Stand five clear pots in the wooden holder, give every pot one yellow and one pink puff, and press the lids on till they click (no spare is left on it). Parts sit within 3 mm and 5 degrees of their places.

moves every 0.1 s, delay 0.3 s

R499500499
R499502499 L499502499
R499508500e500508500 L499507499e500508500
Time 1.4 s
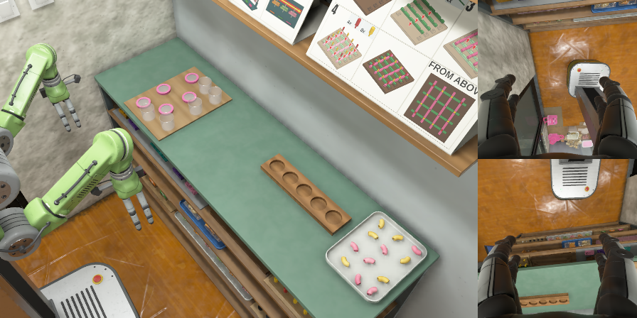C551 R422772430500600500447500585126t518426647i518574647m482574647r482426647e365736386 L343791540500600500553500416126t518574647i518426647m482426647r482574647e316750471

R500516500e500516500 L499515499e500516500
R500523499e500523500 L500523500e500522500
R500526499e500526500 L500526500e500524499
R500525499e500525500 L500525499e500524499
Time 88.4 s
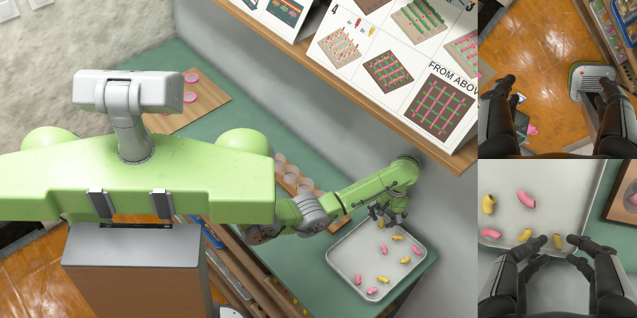C551 R613821446500600500423500564028t518478647i518522646m482523646r482478647e543769417 L360816462500600500600500497126t518574647i518426647m482426647r482574647e401777402

R499504499t500505500m500496500r500505500
Rt500505500i500495500m500496500r500505500
Rt500505500i500495500m500496500r500505500
Rt500505500i500495500m500496500r500505500
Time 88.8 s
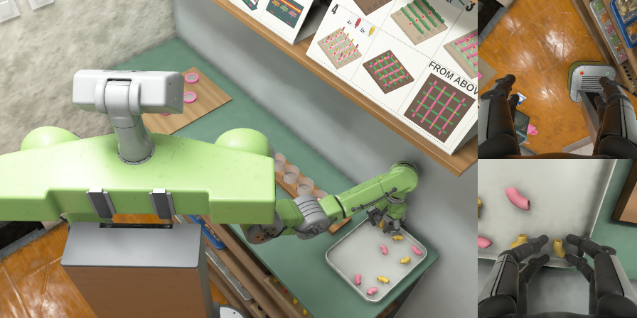C551 R614827446499600499424500565022t518481647i518519646m482520646r482481647e543770417 L360816462500600500600500497126t518574647i518426647m482426647r482574647e401777402

Rt500505500i500495500m500496500r500505500
R500500499t500505500i500495500m500496500r500505500
Rt500505500i500495500m500496500r500505500
Rt500503500i500495500m500501500r500501500
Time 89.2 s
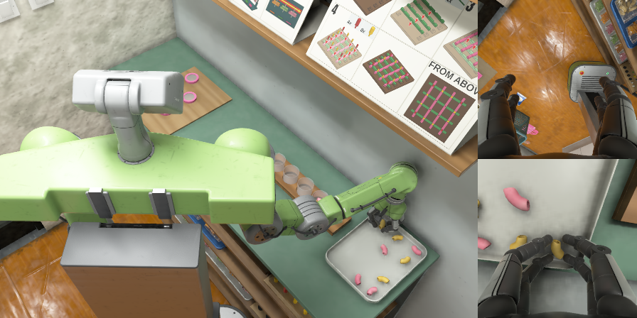C551 R614827446500600500424500565011t518487647i518514647m482516646r482486647e543771417 L360816462500600500600500497126t518574647i518426647m482426647r482574647e401777402

Rt500503498i500496498m500495498r500505498
Rt500506497i500491496m500490496r500510496
Ri500491495m500489496r500510495
hold
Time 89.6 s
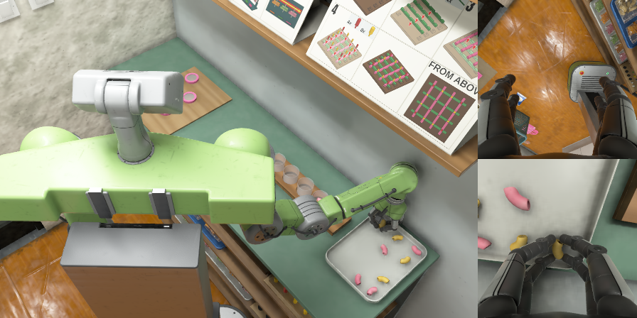C551 R614827446500600500424500565004t518491647i518511647m482515647r482489647e543770417 L360816462500600500600500497126t518574647i518426647m482426647r482574647e401777402

hold
Ri500493497
Rm500490496r500510496
R498499499
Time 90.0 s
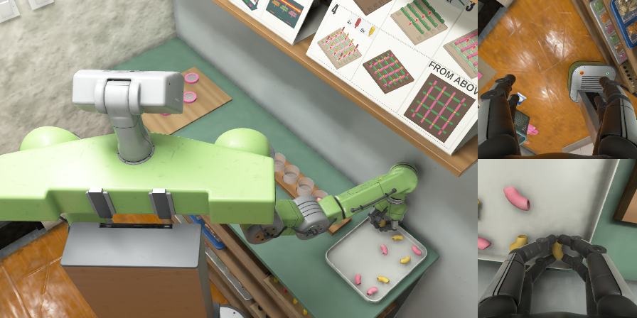C551 R614828446500600500424500565001t519492646i518509646m482514646r482490646e543771417 L360816462500600500600500497126t518574647i518426647m482426647r482574647e401777402

Rt500506497m500489496
Ri500492497r500511496
hold
Rm500489496r500512495
R499497500t499505498i500491496
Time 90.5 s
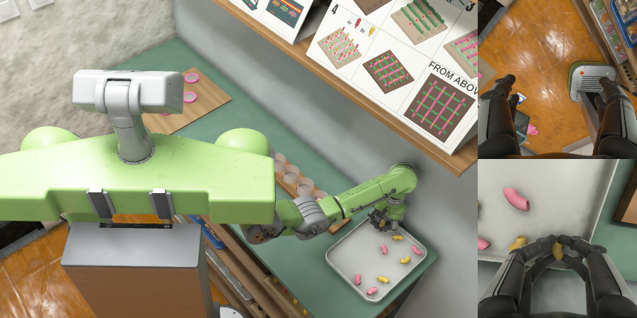C551 R613828446500600500424500565001t519492646i518509646m482514646r482490646e542771417 L360816462500600500600500497126t518574647i518426647m482426647r482574647e401777402

R495485502500497500500
R487473506500492500500t499505498m500488496
R472469515500482500500t499506497i500490495m500488495r500513494
R458471523500472500500m500487495
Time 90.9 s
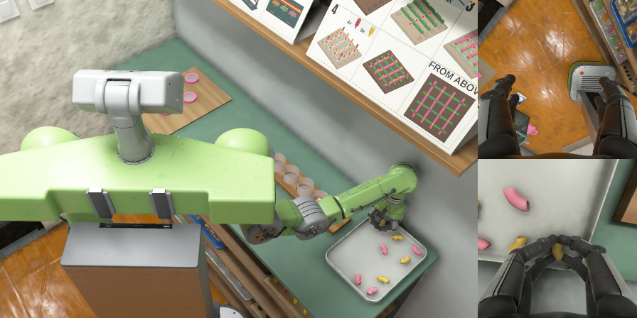C551 R613827446500600500424500565000t519493645i518508646m482514646r482490647e542770417 L360816462500600500600500497126t518574647i518426647m482426647r482574647e401777402

R449478528500466500500
R446484530500464501500
R445490531500463501500
R445492531500463501500
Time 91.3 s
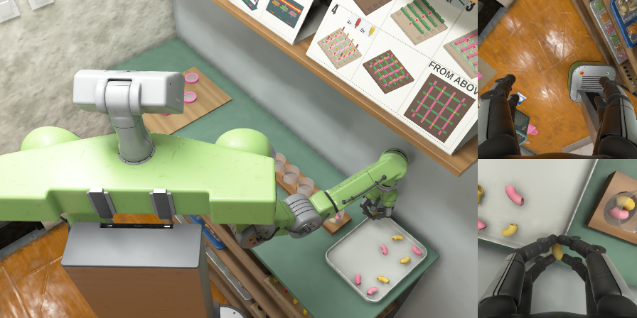C551 R601815453501600500408501539000t519494645i518507645m482514646r482490646e532769418 L360816462500600500600500497126t518574647i518426647m482426647r482574647e401777402

R445493530500463501500
R446494530500464501500
R449496528500466501500
R455500525500469501500
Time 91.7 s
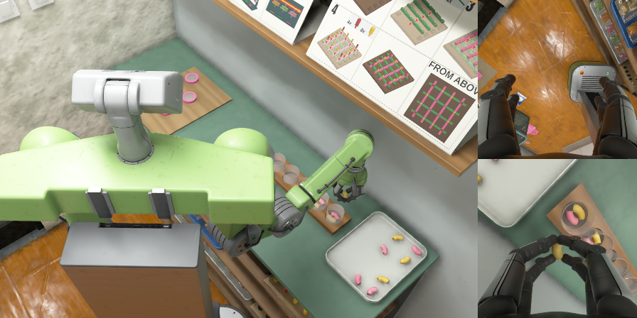C551 R578810467501600500401501487000t519494645i518507645m482514646r482490646e520768418 L360816462500600500600500497126t518574647i518426647m482426647r482574647e401777402

R467507518500478501500
R480512510500487501500
R491509504500494501500
hold
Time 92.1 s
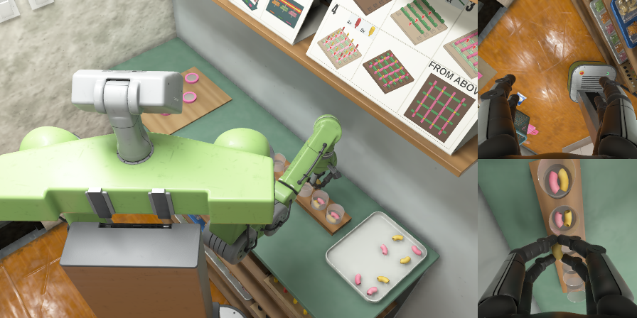C551 R558810478501600500417501444000t519494645i518507645m482514646r482490646e513768419 L359816462500600500600500497126t518574647i518426647m482426647r482574647e401777402

R500500499501500501500
hold
hold
Ri500491496
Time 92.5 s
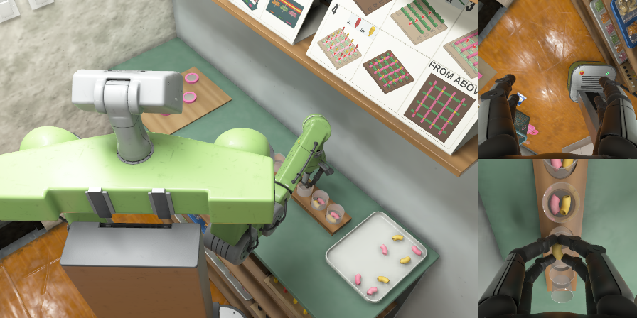C551 R555813480500600499422500438000t519494645i518507645m482514646r482490646e513769419 L360816462500600500600500497126t518574647i518426647m482426647r482574647e401777402

Rt500501499i500496498m500492497r500508496
Rt500493501i500505500m500500499r500498499
Rt499487501i500512501m500506500r500491500
Rt499487501i500513501m500507500r500491500
Ri500510502r500492501
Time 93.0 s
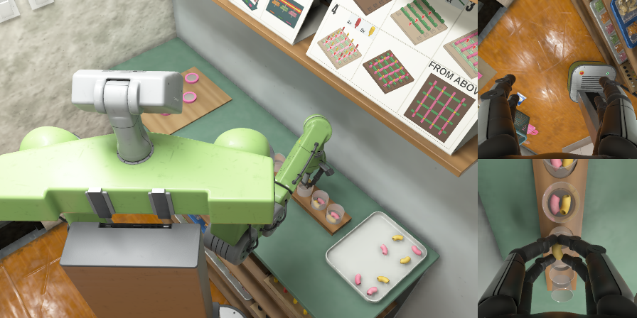C551 R555813480500600500422500438000t519493645i518508645m482514646r482489646e513769419 L359816462500600500600500497126t518574647i518426647m482426647r482574647e401777402

Ri500504501m500503501
Rt500500501r500499500
R501498498t500501500
R506492492500502500500
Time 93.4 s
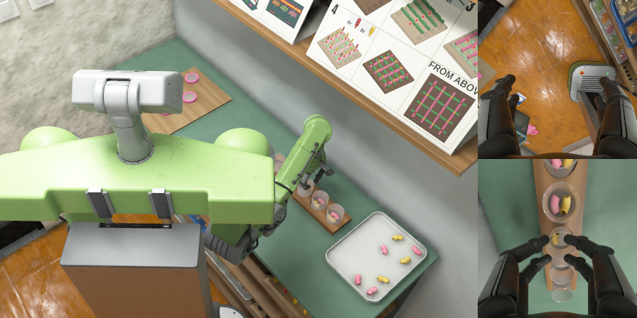C551 R555813480500600500422500438024t518480646i518520646m482520646r482480647e513769419 L359816462500600500600500497126t518574647i518426647m482426647r482574647e401777402

R514487484500504500500
R528491470500508500500
R540497458500512500500i500499500m500499500
R546502452500514500500t500503499i500494498m500493498r500505498
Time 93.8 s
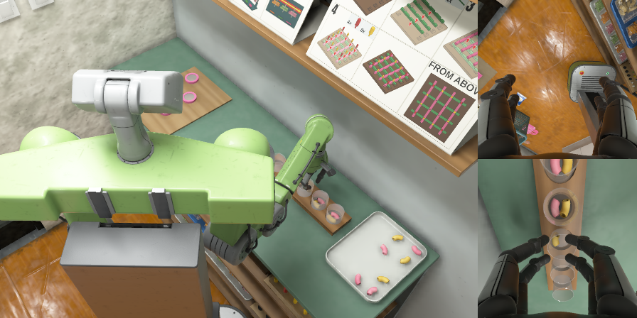C551 R558810477500600500420500440024t518480646i518520647m482521647r482480646e513768418 L359816462500600500600500497126t518574647i518426647m482426647r482574647e401777402

R549504450499514500500t500501500i500499500m500499500r500501500
R550504449499514499500t500502500i500496499m500495499r500504499
R550504448499515499500t500499501i500502501m500502501r500498501
R549505449499515499500
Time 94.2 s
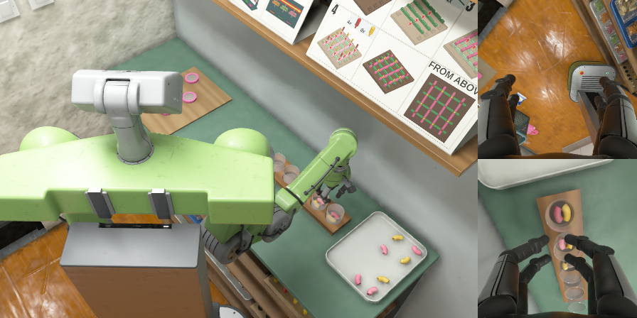C551 R576810459499600501410500456019t518482646i518517646m482517646r482483645e517767413 L359816462500600500600500497126t518574647i518426647m482426647r482574647e401777402

R549506449499515499500r500498501
R546507452500514499500
R540509458500512499500m500501500
R529512469499508499500
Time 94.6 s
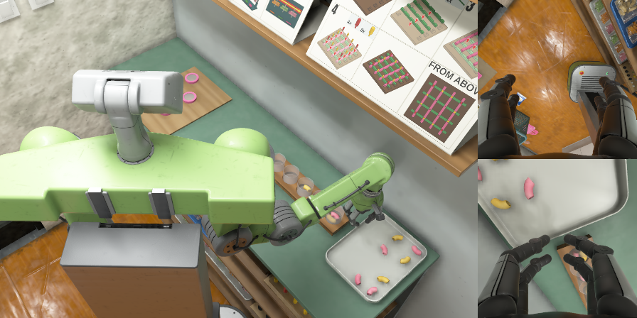C551 R597813437499600500403499476021t518481647i518518647m482518647r482481646e527767410 L359816462500600500600500497126t518574647i518426647m482426647r482574647e401777402

R518513481499505499500
R508508491
hold
hold
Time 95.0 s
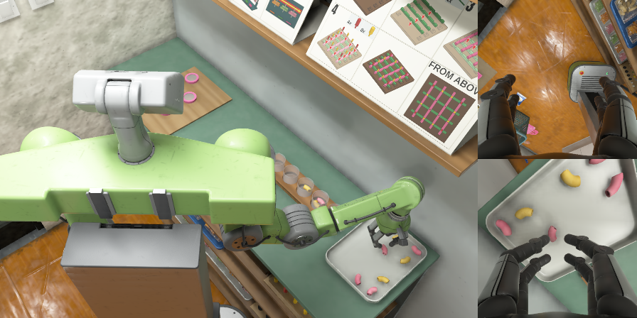C551 R610818424499600500401499489022t518481647i518519647m482519647r482481647e536767407 L360816462500600500600500497126t518574647i518426647m482426647r482574647e401777402

R499499500500501499500
hold
R499500500500500500500
R499501499
